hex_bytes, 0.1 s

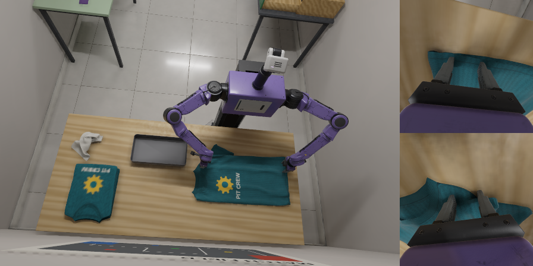R 183 1662 440, 0 100 0, 17 -1 99, 50. L 777 1663 424, 0 100 0, -4 0 -100, 56. Base. Camera 2479, 9 92 37, 100 -10 0

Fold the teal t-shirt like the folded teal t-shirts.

8017FF8077FB8058077768047FD805800800800665800800800
